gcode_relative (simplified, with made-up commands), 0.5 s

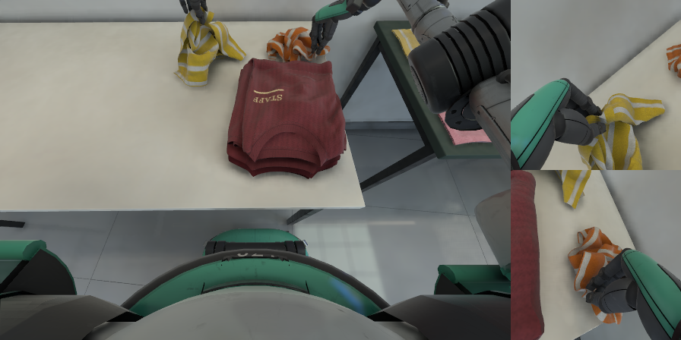R 747 -202 842, 1 0 -100, 66 75 1, 0, tips 14 38 125, 21 51 126, 3 51 126, -13 47 121, -28 49 109. L 740 147 933, 24 -2 -97, -97 9 -24, 0, tips 15 -38 125, 20 -53 126, 2 -49 126, -13 -47 122, -28 -49 110. Base. Head 0 54. Camera 157 -1 1197, 40 0 -92, 0 -100 0

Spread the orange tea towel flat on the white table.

T1 G91 G1 X1.9 Y-0.4 Z50.4
